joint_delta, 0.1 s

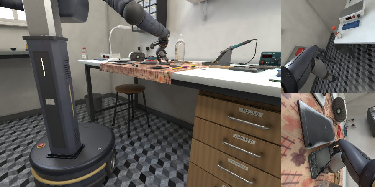R joints -47 36 44 99 82 -42 -84, 285 -603 777, 26 -43 -87, 85 53 -1, 52, tips 15 2 125, 16 94 125, 6 43 74, -10 40 66, -21 39 59. L joints 62 86 -75 142 44 -65 66, 400 295 952, 0 0 -100, -100 0 0, 72, tips 15 12 123, 15 -106 124, 6 -44 74, -10 -40 66, -22 -39 59. Torso joints 702. Base. Camera -817 -515 856, 95 8 -29, 8 -100 0

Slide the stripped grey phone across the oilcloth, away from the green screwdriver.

R501500500499502500497503t501499500i500502500m500500500r500500500l499500500 L500499500500500499500500t500500500i500500500r500500500l500500500 B500500500
